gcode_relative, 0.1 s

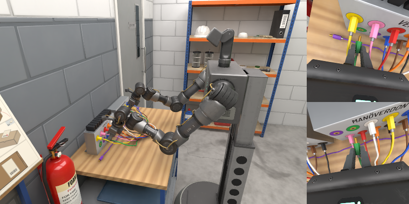R 680 -119 132, 47 -2 -88, -4 -100 0, 15. L 683 226 99, 46 1 -89, 3 -100 0, 15. Base. Camera 209 1125 771, 20 -90 -40, -98 -21 0

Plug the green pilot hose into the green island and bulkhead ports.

T1 G91 G1 X2.5 Y-0.2 Z-3.3 A0.0 B0.1 C0.6 S0.0
T2 G91 G1 X2.2 Y0.0 Z-11.1 A-0.1 B-0.1 C-0.5 S0.4
